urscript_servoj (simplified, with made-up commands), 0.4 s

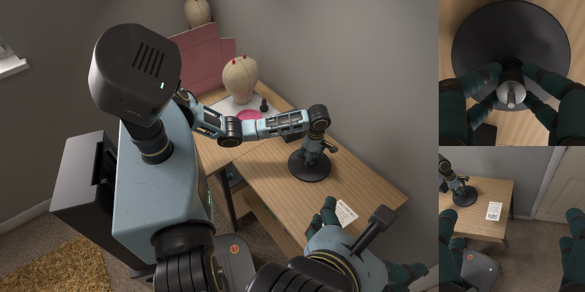R joints 5 82 56 136 -66 92 -66, 341 -262 529, 65 36 -67, 48 -88 -1, 112, tips 19 -66 131, 19 66 131, -19 66 131, -19 -66 131. L joints 29 9 -17 76 16 -102 45, 524 206 57, -1 0 -100, -86 -51 1, 20, tips 19 19 131, 19 -18 131, -19 -18 131, -19 18 131. Torso joints 735. Base. Camera 170 -363 934, 1 64 -77, 97 -19 -14
right: servoj([0.0880, 1.4306, 0.9830, 2.3762, -1.1573, 1.6069, -1.1505])
right: rq_move(0)
right: set_thumb([0.019, -0.066, 0.131])
right: set_index([0.019, 0.066, 0.131])
right: set_middle([-0.019, 0.066, 0.131])
right: set_ring([-0.019, -0.066, 0.131])
left: servoj([0.5146, 0.1608, -0.2892, 1.3290, 0.2874, -1.7887, 0.7795])
left: rq_move(208)
left: set_thumb([0.019, 0.019, 0.131])
left: set_index([0.019, -0.018, 0.131])
left: set_middle([-0.019, -0.018, 0.131])
left: set_ring([-0.019, 0.018, 0.131])
set_torso([0.735])
set_base([0.000, 0.000, 0.0000])

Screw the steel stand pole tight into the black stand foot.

left: servoj([0.4757, -0.0088, -0.0833, 1.3396, 0.0337, -1.8091, 1.6095])
set_base([0.000, 0.000, -0.0001])
